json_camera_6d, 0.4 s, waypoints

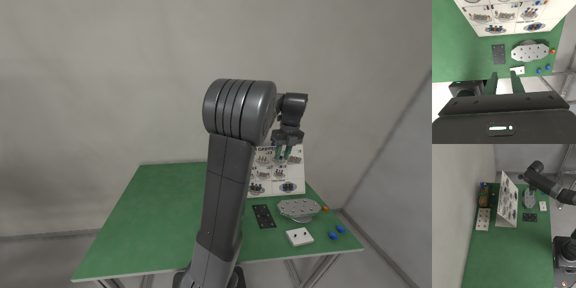R 282 55 618, 0 88 48, 99 -5 9, 28. Base. Camera 1553, 0 -87 -49
{"arm": {"position": [0.282, 0.055, 0.618], "rotation": [-0.106, -0.477, 0.872, 0.994, -0.055, 0.091], "gripper": 0.028}, "base": [0.000, 0.000, 0.000]}

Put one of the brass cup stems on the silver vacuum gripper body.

{"arm": {"position": [0.210, 0.008, 0.737], "rotation": [-0.128, -0.483, 0.866, 0.992, -0.063, 0.111], "gripper": 0.028}, "base": [0.000, 0.000, 0.000]}
